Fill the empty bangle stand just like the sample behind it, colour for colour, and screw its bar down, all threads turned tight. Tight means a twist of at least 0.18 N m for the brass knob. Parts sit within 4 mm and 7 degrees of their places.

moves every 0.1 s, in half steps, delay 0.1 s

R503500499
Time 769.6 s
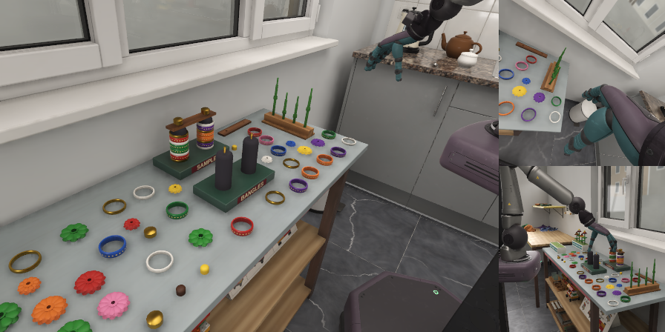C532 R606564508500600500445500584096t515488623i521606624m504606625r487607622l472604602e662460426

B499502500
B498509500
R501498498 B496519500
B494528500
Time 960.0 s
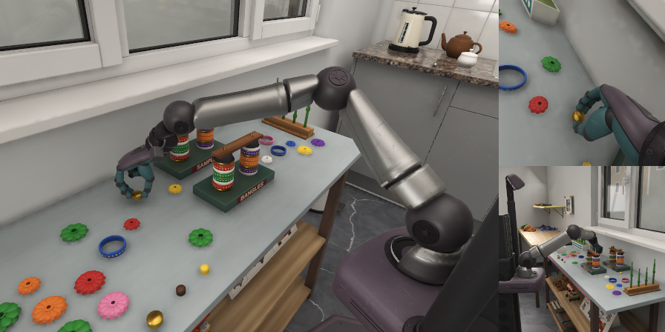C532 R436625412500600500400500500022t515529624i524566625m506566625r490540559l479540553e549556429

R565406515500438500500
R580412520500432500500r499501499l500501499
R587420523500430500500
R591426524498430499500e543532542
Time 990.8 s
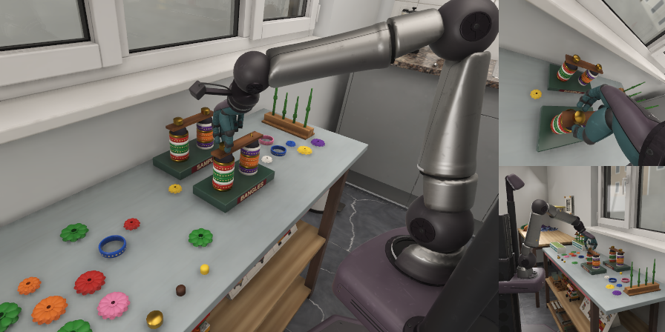C532 R488595426501600500454501589036t514522624i524572625m506572625r490540566l478539559e584516392

R502498501499390502500
R501496503499390502500e556526590
R501494504499386502500
R501492504499382504500
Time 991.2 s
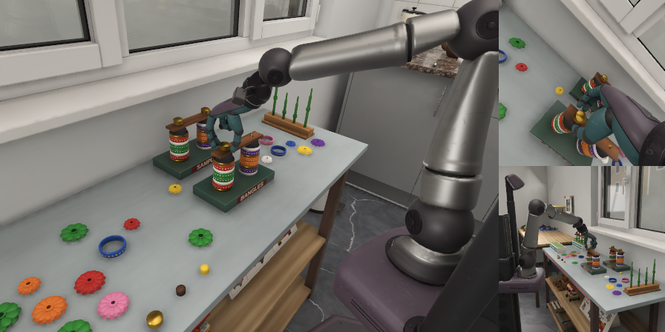C532 R488596425502600501408501540036t514522624i524572625m506572625r490540566l478539559e595516396

R503492503497378503500
R503492503497374503500
R503496503497372501500
R501498503497372501500e429642624
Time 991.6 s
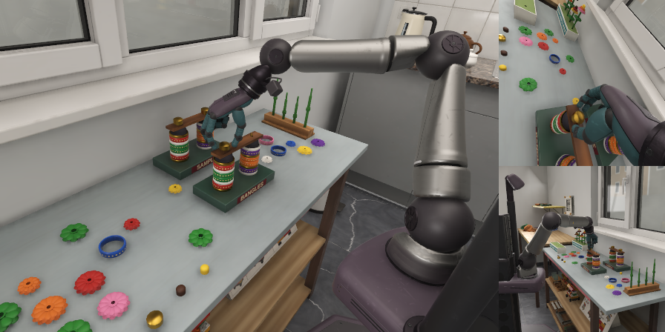C532 R488594426500600501405501469036t514522624i524572625m506572625r490540566l478539559e601533427

R502500501498372499500
R503500499500372500500
R503500499501374498500t501503501i500496501m500497500
R501500498499392497500t501503500i499499500m500498499e380560504
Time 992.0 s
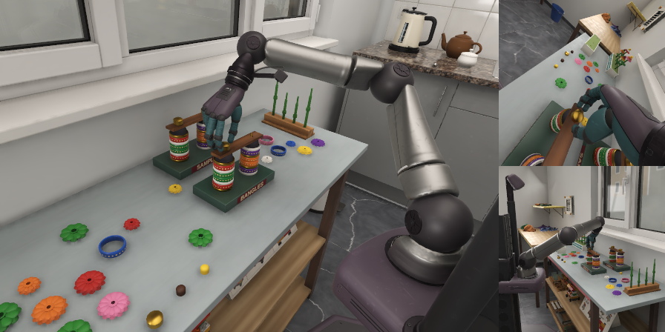C532 R488594426499600501452500412035t514522624i524572625m506572625r490540566l478539560e587554445

R501500498499418497500t500502500i500497500m500497500
R503500499499452497500t500504500i500494500m500495500
R503500499501480498500i500495500
R503498499501506498500t500504500i500495500m500495500
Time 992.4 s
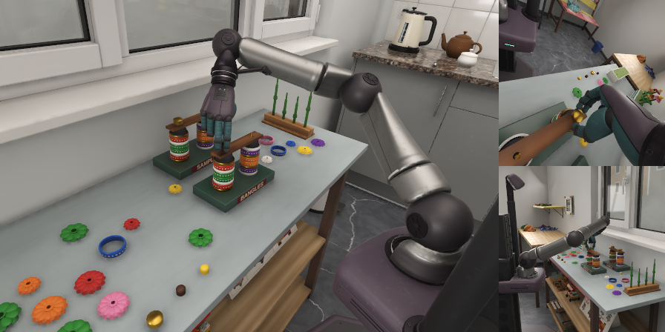C532 R487595426499600500496500400027t515525624i524567626m506568625r490540566l478539560e571562445

R503498499500526500500t500504500i500499500m500495500
R503498499500558500500t500500499i500498500m501500500
R503498499502590501500t501507499i499495499m500498499r500500499l501500499e597462505
R504498499502614501500t502513497i499492498m500495498r500500497l501500497
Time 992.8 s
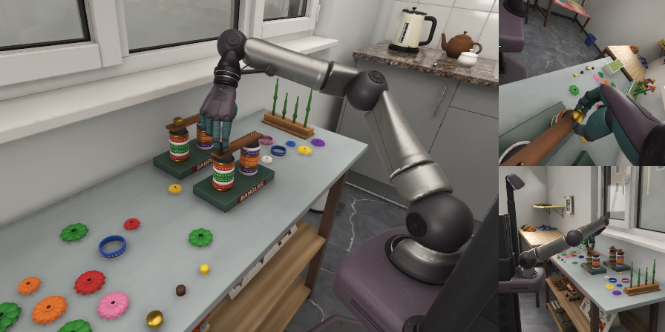C532 R487595426500600500476500403023t514527624i524566626m506565625r490540566l478539559e574561446

R504496499499624502500t503519495i498490497m499492497
R503498499499628504500r500500497
R503498499499628504500t504519495i498489497m500491497r500500497l501501497
R501498498499628502500m500492497e563368375
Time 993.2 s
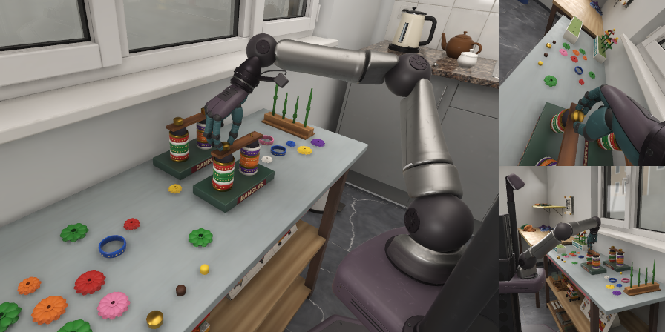C532 R488595426501600501418501443020t514529624i524565626m506563625r490540562l479539557e594548441

R501498498499626502500t504519494r500500497
R501500496499626502500r500500497l500500498
R501500496501626503500
R501500496501622503500
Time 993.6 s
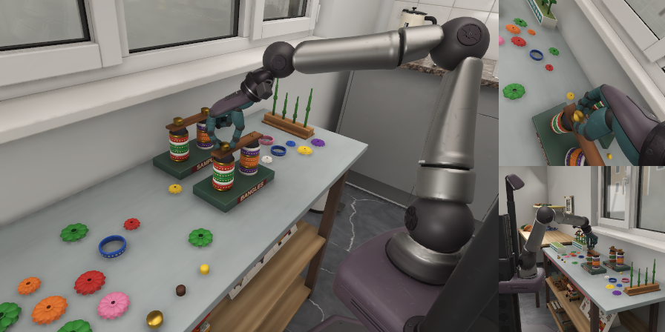C532 R488595426501600500401501515019t513528624i524564626m506562625r490540559l479540553e601525417

R501498498501618503500t506519494m500493497r500501498l500501498e444454363
R501496498501616503500
R499496497503618503500
R499496497504620501500r499501499l500501499
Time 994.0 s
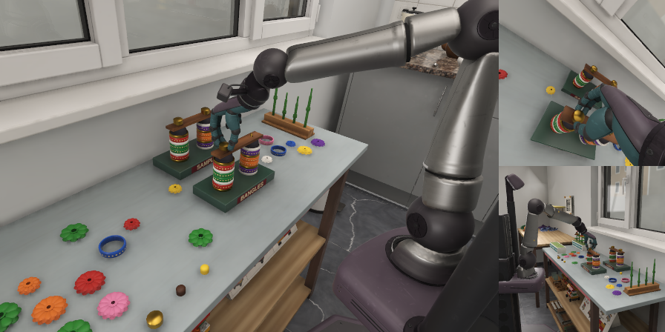C532 R488595426501600499434501575019t513528624i524564626m506562625r491541557l479541551e592515391

R498496499504624501500
R496496499502626501500e397534544
R496496499502628501500r500502499
R498498499503628499500
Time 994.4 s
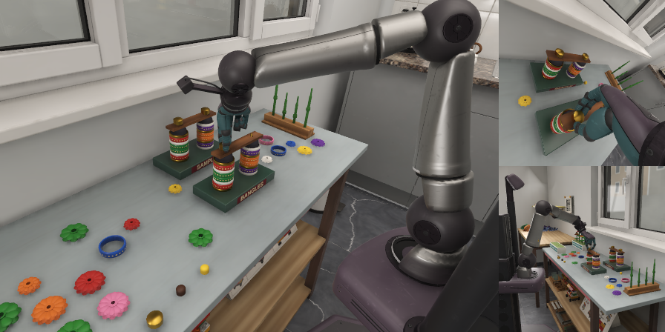C532 R488595426499600499501501600020t513528624i524563626m506563625r490542556l478541551e578517393

R498498499503628499500t508520495
R498498499503610499500t504510498i499495499m500496499r500499500
R498496499501578498500t500499500i500499500m500499500
R498498499501544498500t500497500i500502500m500502500
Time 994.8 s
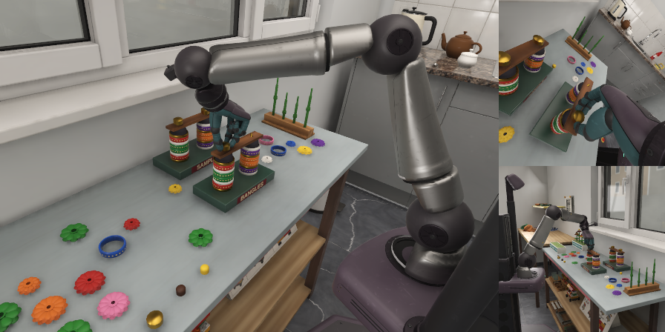C532 R488595426499600500566500575020t512528624i524564626m506563625r490542556l478541551e560525398

R500498500500520500500t501496500i500504500m500503500
R501498498500508500500t502493500i500509499m500507499r500499502l500499501
Rt502495500m500508499r500499503l500499503
Rt502497500i500504500m500506500r500499507l501498506
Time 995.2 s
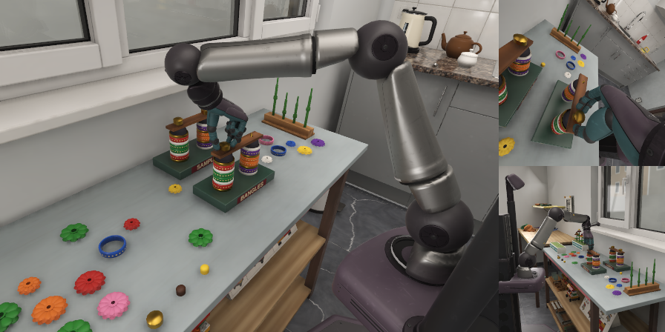C532 R488595426500600501575500566032t513522624i524570626m506569625r490541557l478541551e556528399

Rt501500500m500502500r500499506l500500504
R503498499500492500500m500500501l500499502e504500506
R502498501500458500500r500500502l500500502e530484499
R502498501500418500500r500500502
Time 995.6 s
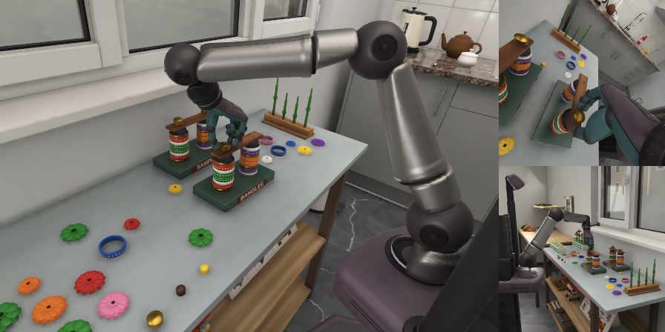C532 R487595426500600500573500568036t514521624i524572626m506573625r490540563l478540556e556528399

R504498499500388500500r500500502
R504498499500376500500r500500502l500500502
R503498499502372501500e611452472
R503498499502372501500
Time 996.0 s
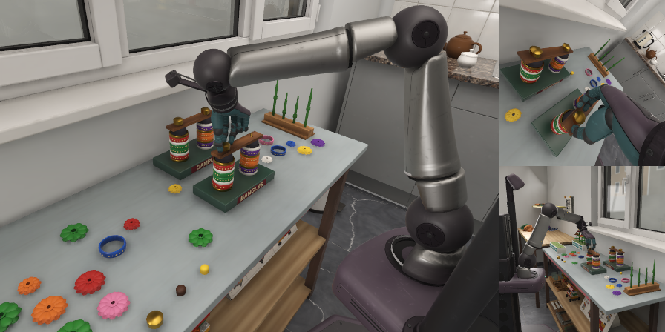C532 R487595426500600500519500598036t514521624i524572626m506573626r490540565l478539558e569521396

R503498497502372501500l501500501
R503498497500374500500
R503496499500380500500
R502496501499386502500e561498514
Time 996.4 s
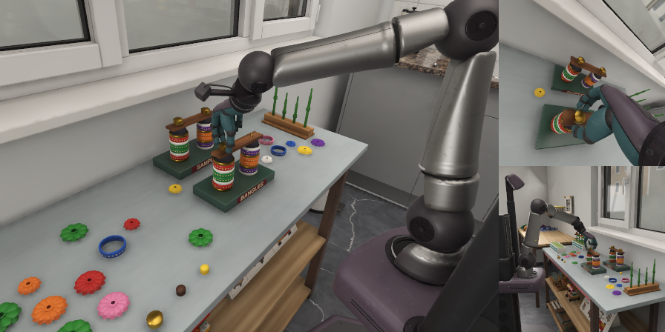C532 R488595426501600500446501584036t514521624i524572626m506573626r490540566l479539559e586515391

R501496503499390502500
R501498503499390504500e558536618
R501494503499386504500
R503492503499380504500
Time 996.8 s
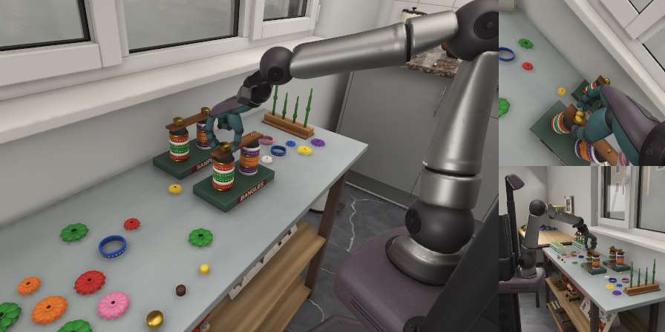C532 R488595426502600501405502532036t514521624i524572626m506573626r490540566l479539560e595516398

R503492503497374503500
R503494503497372501500
R501498503497372501500
R502500501498372499500
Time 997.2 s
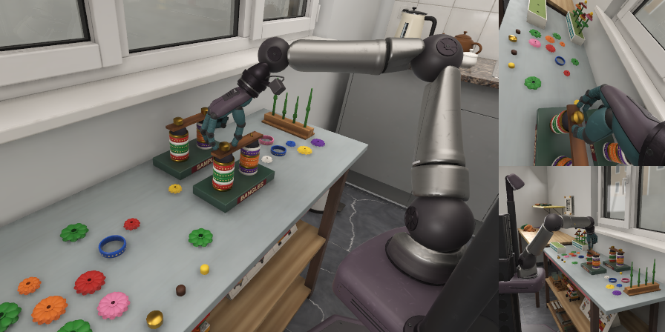C532 R488594426500600501408501460036t514521624i524572626m506573626r490540566l479539560e600535430

R502500501498372499500e391616573
R502500501499372497500
R503500499499382497500t501502500i500498500m500499500
R501502498499404497500t501506499i499495499m500496499r500500499l500500499
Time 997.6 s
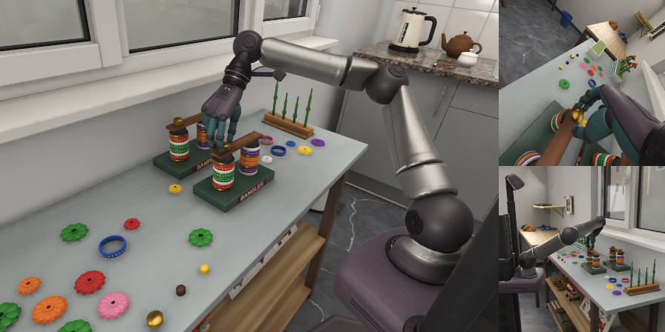C532 R488594426499600501461501408036t514521624i524572626m506573626r490540566l479539560e585555445

R503500497499434497500t500509500i500493500m500490500r499500500l500499500
Rt500509500i500494500m500495500
R503498499500494500500t500502501i500495500m500495500r500500501l500500501
R503498499500516500500t500500499i500498499m500499499
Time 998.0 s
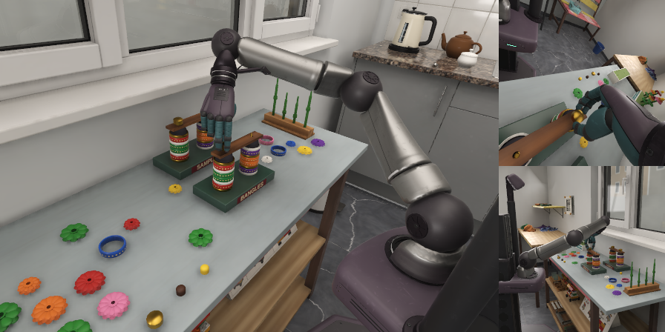C532 R488594426500600500497500400023t515528625i524566626m506566626r490540566l479539559e571561444

R503498499500542500500t501505498i499496499m500497499r500500499l500501499e541490509
R502500501500576500500t501511497i499495498m500495498r500500497l501500497
R502498501500604500500t502513497l501500497
R503498499499620502500i499494498m500495498r500500497
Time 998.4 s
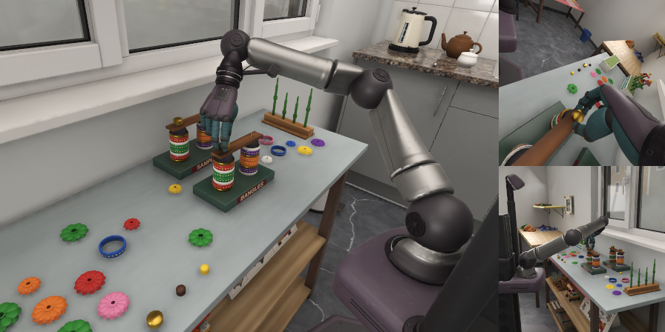C532 R487595426500600501468501405021t515528624i524565625m506564625r490540564l479539558e577559445

R503498499499624502500r500500497l501500497e616412456
R503498499499626502500i499493499
R501498498499626502500r500500497
R501498496501626503500r500500497l500500498
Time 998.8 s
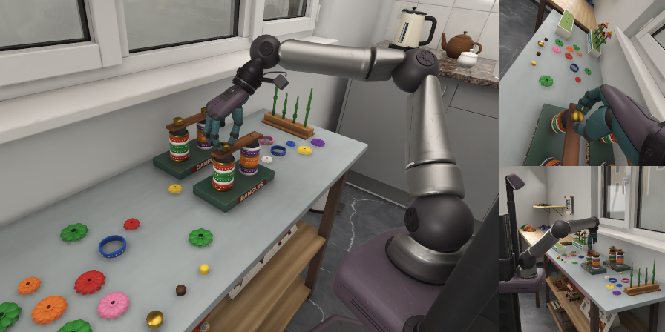C532 R488595426501600500413501452021t514528624i524565625m506563624r490540561l479539555e596545439

R501498496501626503500
R501500496501626503500
R501500498501624503500t504513497r500501498l500501498e451410305
R501498498501618503500
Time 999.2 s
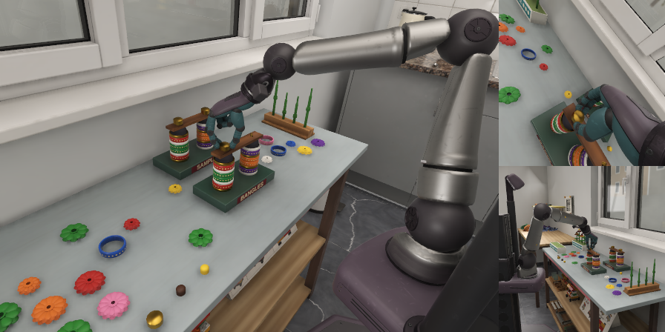C532 R488595426501600500403501524020t513528624i524564625m506563624r490540559l479539553e599521410

R501496498501614503500
R499496497501616503500t505512497i499495498m500496499r500501499l500501499
R498496499502618501500
R498496499502622501500
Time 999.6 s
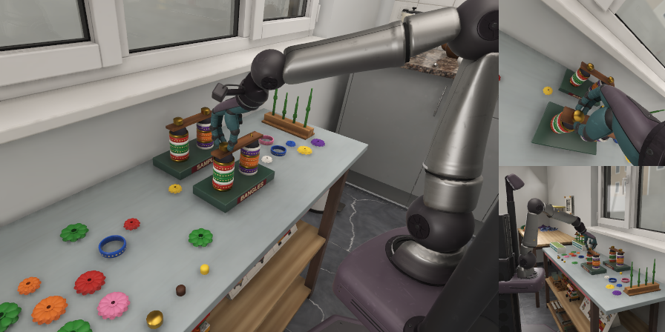C532 R488595426500600499441501581021t513528624i524564625m506564625r490541557l478541551e590514389

R498496499503624499500t505513497r499502499l500501500e402530541
R498496499503626499500
R498498499503628499500
R498498499503628499500
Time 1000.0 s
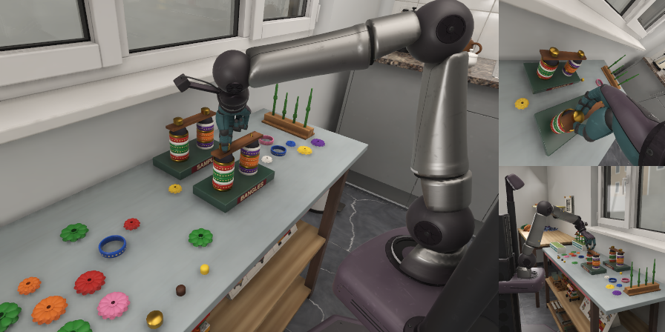C532 R488595426499600499510501599021t514527624i524564625m506563625r490543556l478542551e576518394

R498498499503622499500e389558528
R498498499501594496500
R498498499501562498500
R500498500501532498500
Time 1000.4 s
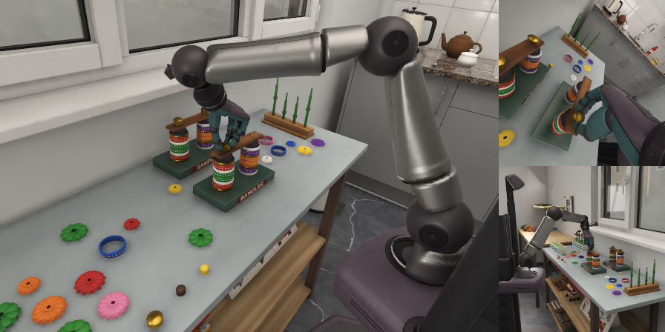C532 R488595426499600500569500573021t514528624i524564625m506564625r490543556l478542551e559526399

hold
hold
hold
Rt504509497i499496499m500495498
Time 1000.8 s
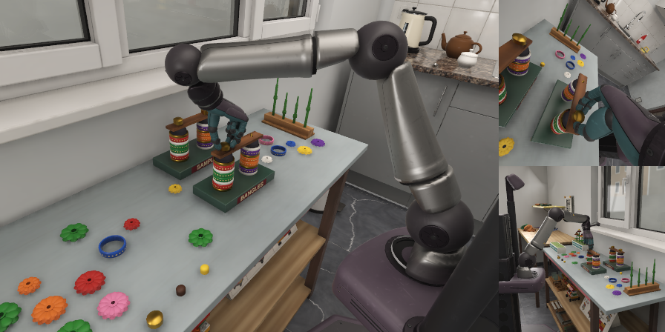C532 R488595426500600501575500566021t514528624i524564625m506564625r490543556l478542551e556528399

Rt501503500i500499500m500498500
Rt500499500i500501500m500501500
Rt500497500i500503500m500504500
Rt500496500i500505500m500505500
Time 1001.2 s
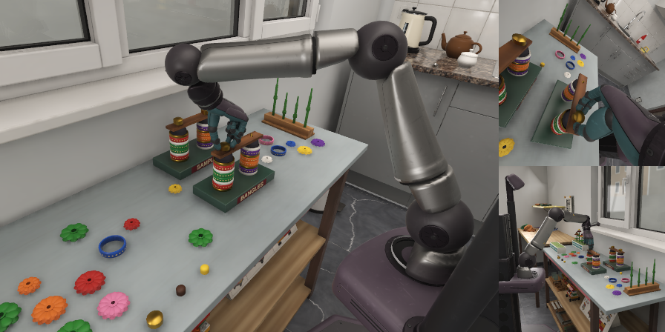C532 R488595426500600501575500566024t513526624i524565625m506565625r490543556l478542551e556528400

Rt501494500i500506500m500507500r500500503l501498503
Rt501496500i500505500m500505500r500499504l500499503
Rr500498507l500499504
R503498499500492500500t501500500l500499502
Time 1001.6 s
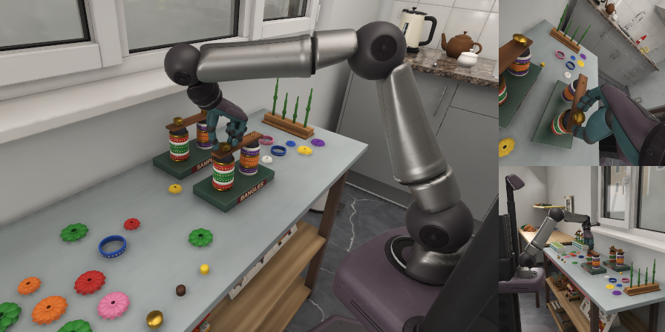C532 R488595426500600501575500566035t514521624i524571625m506572625r490542559l478541554e555529400

R503498499500456500500r500500503l501498504
R503498499500412500500r500500502l501499504
R504496499500380500500r500500502
R503496499500368500500e611446476
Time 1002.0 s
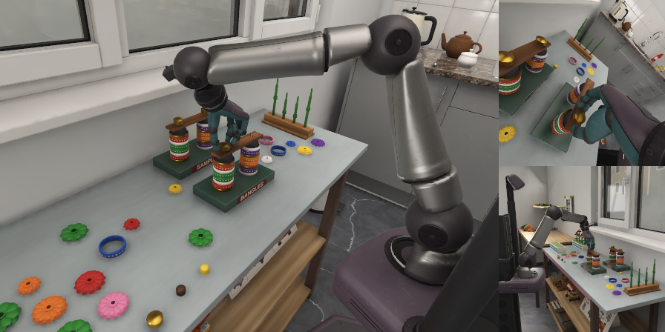C532 R487595426500600500552500586036t515521624i524572625m506573625r490541564l479539558e560525398

R503498499500366500500r500500501l500500501
R503498499500366500500r500499501
R503498497502370501500
R503496497502376501500
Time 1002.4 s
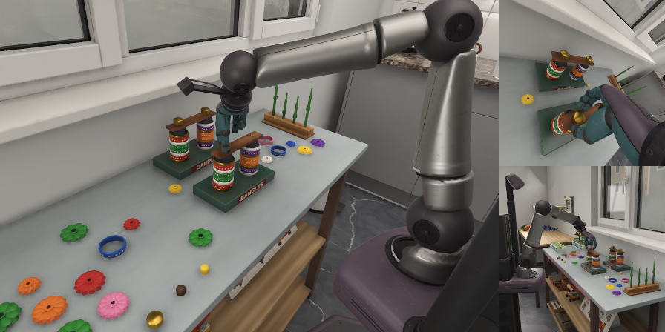C532 R488595426501600499475501597036t515521624i524572625m506573625r490540566l478539559e579517393

R503498499501382503500e569490489
R502498501499390502500
R501498503499392502500
R501496503499386502500e554542630
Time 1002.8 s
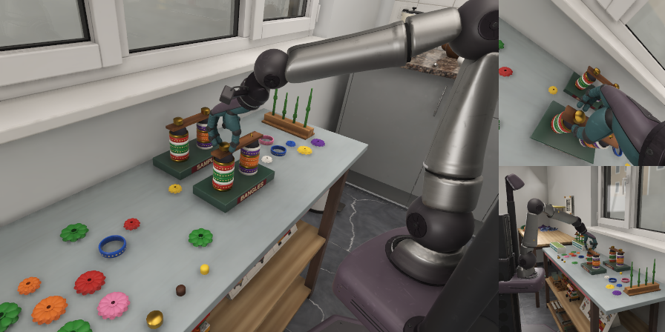C532 R488595426502600500419501558036t515521624i524572625m506573625r490540566l478539560e592514390

R501494503499378504500
R503490505497372503500
R503490505497368503500
R501494503497366501500
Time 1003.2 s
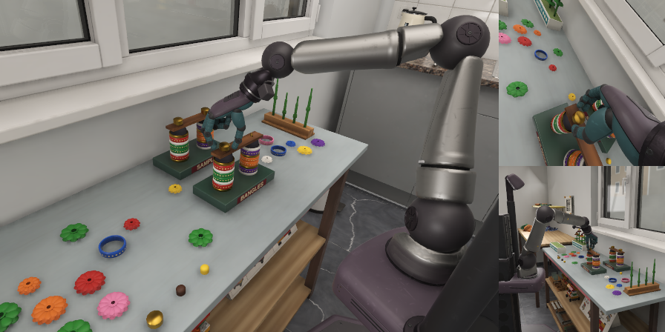C532 R488595426501600501401501490036t515521624i524572625m506573625r490540566l478539560e600525416

R502498501497364501500
R502500501498364499500e399632599
R502500501498370499500t500503500i500497500m500496500
R502504501496408499500t501507499m500497499r500500499
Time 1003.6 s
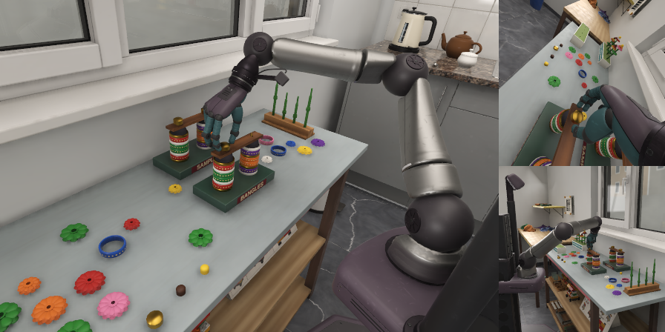C532 R488594426499600502438501421036t515521624i524572625m506573625r490540566l478539560e592548441

R503504499t500503500m500497500r500501500
R504504499499484497500t501508498i499496499m500496499r500500499l501500499
Rt500498500i500501500m500501500r500500501l501500500
R503500499t500507499i500497500m500497500r500500499l500500499
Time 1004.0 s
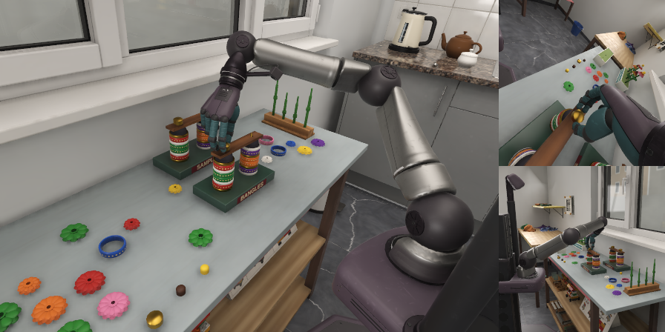C532 R488595426500600500465500406025t515527623i523568625m506568625r490540565l479539559e581557445

Rt501514497i499493499m500494498r500500497l500500498
Rt502525492i499488497m500489496
Ri499489496m500491496r500500497l501501497
Rt503525491i499487496m500490497r500500497
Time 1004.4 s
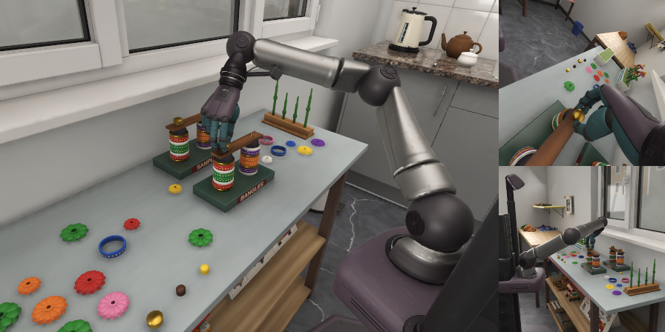C532 R488595426500600501465501406020t515530623i524566625m506565624r490540563l479539557e580557445

R501498496499504502500l501501498
R501498496499528502500r500500497l500500498
R501498496500556500500l500500498
R501498498500576500500r500501497l500500498
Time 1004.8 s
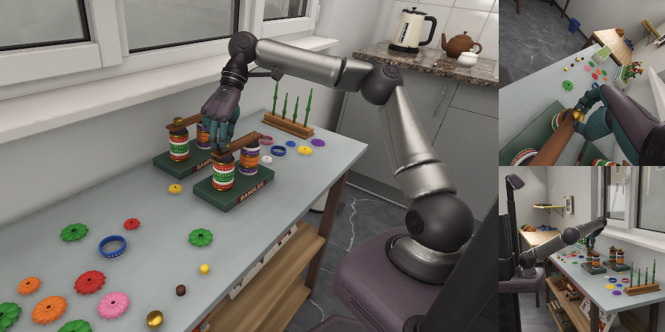C532 R488595426500600501457501410019t515530624i524565625m506564624r490540560l479540554e582556445

R501498498499584502500
R501498498499586502500r500501498l500501498e573434457
R501498498499588502500
R501498498499588502500
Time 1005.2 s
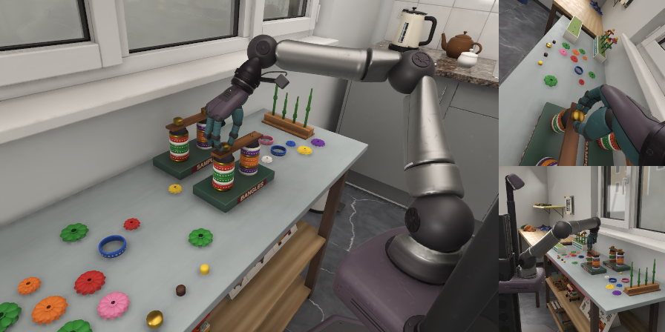C532 R488595426500600501419501441019t514530624i525565625m506564624r490541557l478541552e594546440

R501498498499582502500t505526490r500501499l500501499
R499498497499558502500
hold
Ri497489497r499502499
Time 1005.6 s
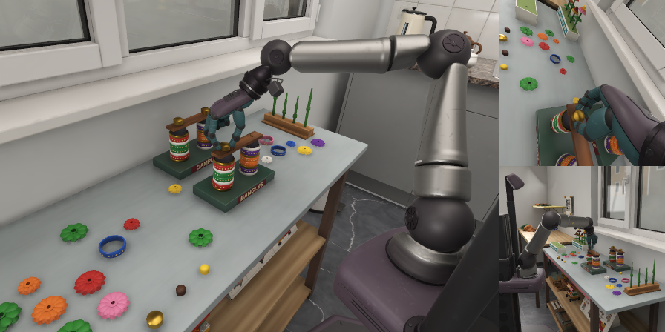C532 R488595426500600500402500480019t513530624i525564624m506564624r490542556l478542551e601532427

hold
hold
Rt504514496i499494498m500495498r500499500
Rt500501500i501500500m500499500
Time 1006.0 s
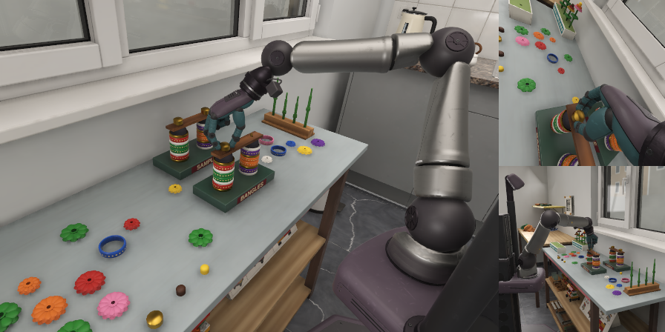C532 R488595426500600500402500482020t513529624i524564625m506564624r490543556l478542551e601531425

Rt500498500i501502500m500502500
Rt500497500i500505500m500504500
Rt501494500i500507500m500508500r500499502l500499501
Rt502494500m500506501r500499503l501497503
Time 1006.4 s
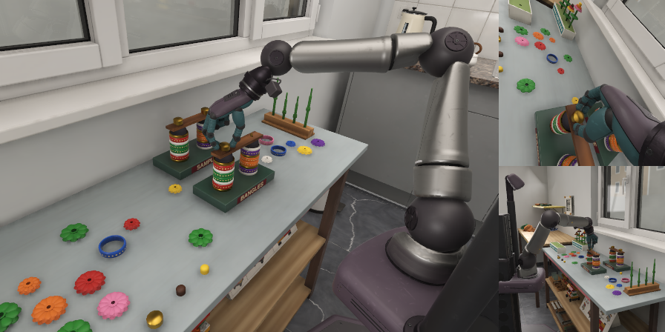C532 R488595426500600500402500482027t512525624i524568625m506567624r490542556l478542551e601531425

Ri499503500r500499507l500499504
Rt502499500r500499506l501498504
R503498499500480500500l501499505
R503498499500444500500r500500502
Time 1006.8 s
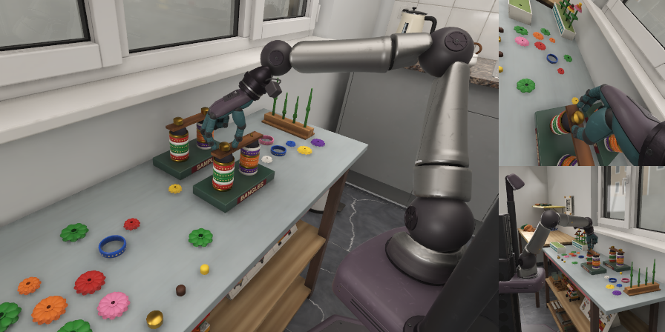C532 R487595426500600500402500481036t515520624i524572625m506572625r490540563l478539555e601531425

R502498501500410500500r500500502l500500503
R502500501500392500500m500501500r500500502
R502500501500386500500r500500502e415608577
R503500499500386500500
